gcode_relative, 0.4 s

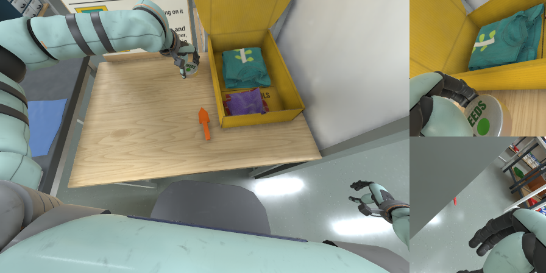R 231 -503 723, -1 0 -100, 88 -47 -1, 30, tips 13 18 105, 18 61 106, 3 61 106. L 566 116 903, 0 0 -100, -88 48 0, 52, tips 13 -6 105, 18 -72 105, 4 -71 105. Base. Head 7 55. Camera 166 8 1270, 38 7 -92, 11 -99 -2

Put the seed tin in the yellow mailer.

T1 G91 G1 X-0.1 Y-0.4 Z-0.2 A0.0 B0.0 C0.0 S30.4
T2 G91 G1 X-2.7 Y-81.3 Z0.5 A0.0 B-0.3 C-3.7 S37.2
